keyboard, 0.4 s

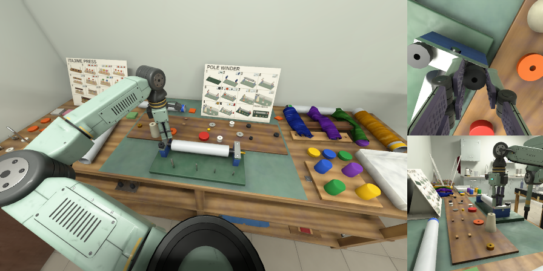R -169 425 442, 0 100 0, -27 0 96, 24. Base. Head 2 45. Camera 530, 0 71 71, 100 0 0

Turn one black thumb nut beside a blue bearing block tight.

> i1 e47 x24
